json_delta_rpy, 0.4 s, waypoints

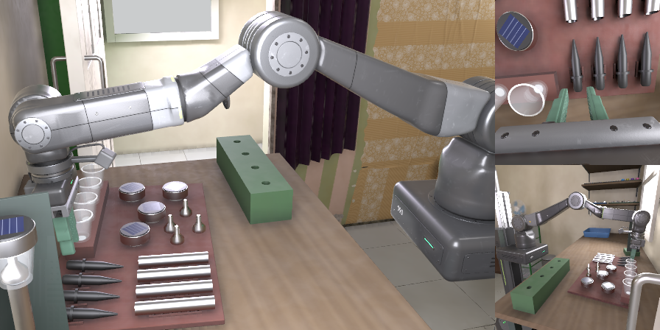R 809 43 70, -8 0 -100, 0 100 0, 28. Camera 628 818 527, -14 -91 -39, -99 14 1

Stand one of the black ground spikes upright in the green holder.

{"arm": {"position": {"x": -1.7, "y": 0.2, "z": -42.4}}}
